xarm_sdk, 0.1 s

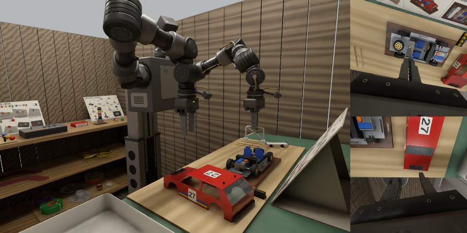R 398 -284 1045, 0 0 -100, 13 -99 0, 54. L 567 -13 1028, 0 2 -100, -9 -100 -2, 4. Base. Camera 787 -906 1215, -57 80 -16, 82 58 -3
right.set_servo_cartesian([397.8, -283.7, 1045.3, -179.9, 0.1, 7.5])
right.set_gripper_position(415)
left.set_servo_cartesian([566.7, -12.9, 1028.1, -179.1, -0.2, -5.2])
left.set_gripper_position(32)
base.move(0.0, 0.0, 0.0)

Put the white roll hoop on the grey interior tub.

right.set_servo_cartesian([397.9, -283.1, 1045.3, -179.9, 0.1, 7.5])
left.set_servo_cartesian([570.6, -16.7, 1014.9, -179.1, -0.2, -6.2])
left.set_gripper_position(1)
